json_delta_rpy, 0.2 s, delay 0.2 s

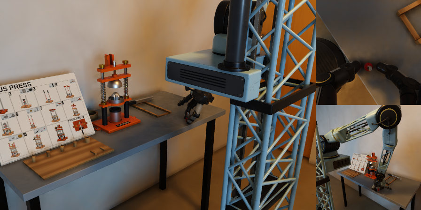R 424 -212 26, 32 33 -89, 80 -60 6, 31, tips 0 -28 175, 30 123 159, 0 26 178, -30 124 157. Base. Camera -519 963 629, 66 -67 -34, -71 -71 1

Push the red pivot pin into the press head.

{"arm": {"grip": 0.06, "thumb": {"thumb_x": 0.0, "thumb_y": 6.7, "thumb_z": 0.0}, "middle": {"middle_x": 0.0, "middle_y": -6.7, "middle_z": 0.0}}}
